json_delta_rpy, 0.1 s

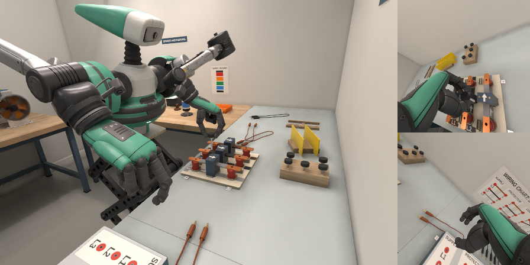R 457 -411 993, 0 1 -100, 99 16 0, 40, tips 15 19 124, 24 74 125, 6 74 126, -10 41 66, -22 39 60. L 397 -21 949, 2 0 -100, -85 -53 -1, 18, tips 15 -31 124, 24 -63 125, 6 -64 125, -10 -42 56, -22 -41 51. Base. Camera 701 -630 1216, -47 81 -36, 88 48 -6

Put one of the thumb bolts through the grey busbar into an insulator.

{"right": {"grip": 0.42}, "left": {"position": {"x": -14.7, "y": -5.6, "z": -5.3}, "rotation": {"roll": 0.0, "pitch": 0.0, "yaw": -0.9}, "grip": 0.03}}
